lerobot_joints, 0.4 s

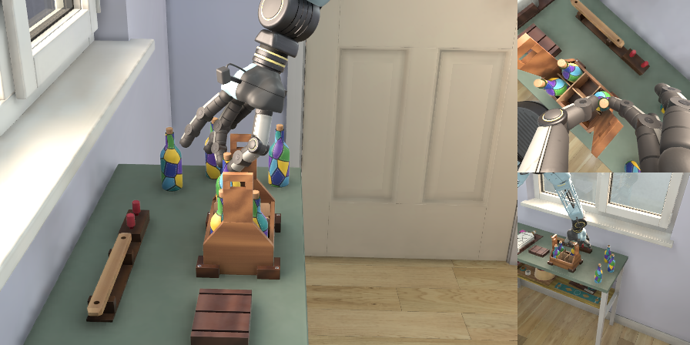R joints 50 48 25 106 19 20 -4, 717 -249 153, 36 28 -89, 66 -75 4, 11, tips 0 -20 175, 30 95 176, 0 15 177, -30 94 177. Torso joints 582. Base. Camera 605 906 670, 5 -90 -42, -100 -5 1
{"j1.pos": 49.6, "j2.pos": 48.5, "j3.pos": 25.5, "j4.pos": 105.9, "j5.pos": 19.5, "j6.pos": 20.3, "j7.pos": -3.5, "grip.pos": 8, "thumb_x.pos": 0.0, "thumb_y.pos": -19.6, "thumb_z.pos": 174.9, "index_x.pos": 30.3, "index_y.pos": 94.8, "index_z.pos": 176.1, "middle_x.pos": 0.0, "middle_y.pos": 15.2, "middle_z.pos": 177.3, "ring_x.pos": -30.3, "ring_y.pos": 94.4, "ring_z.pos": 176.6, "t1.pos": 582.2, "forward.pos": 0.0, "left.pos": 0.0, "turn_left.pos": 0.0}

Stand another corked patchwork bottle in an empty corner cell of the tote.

{"j1.pos": 49.7, "j2.pos": 50.7, "j3.pos": 25.5, "j4.pos": 105.6, "j5.pos": 19.3, "j6.pos": 18.5, "j7.pos": -4.3, "grip.pos": 0, "thumb_x.pos": 0.0, "thumb_y.pos": -1.0, "thumb_z.pos": 166.8, "index_x.pos": 30.3, "index_y.pos": 94.5, "index_z.pos": 176.2, "middle_x.pos": 0.0, "middle_y.pos": -14.6, "middle_z.pos": 162.4, "ring_x.pos": -30.3, "ring_y.pos": 95.0, "ring_z.pos": 176.0, "t1.pos": 582.3, "forward.pos": 0.1, "left.pos": 0.0, "turn_left.pos": 0.0}
